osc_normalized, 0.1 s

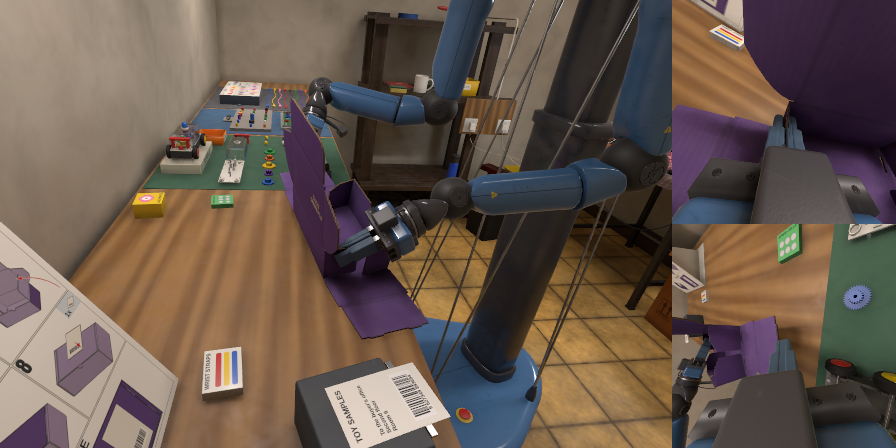R 468 -282 85, 45 54 -71, 4 -81 -59, 0. L 505 116 58, 88 -11 -46, 1 -97 24, 6. Base. Camera 752 641 441, -35 -80 -48, -93 37 7

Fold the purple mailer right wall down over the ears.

[-0.002, 0.002, -0.003, 0.000, 0.000, 0.000, 1.00, 0.000, 0.000, 0.000, 0.000, 0.000, 0.000, 1.00, 0.000, 0.000, 0.000]
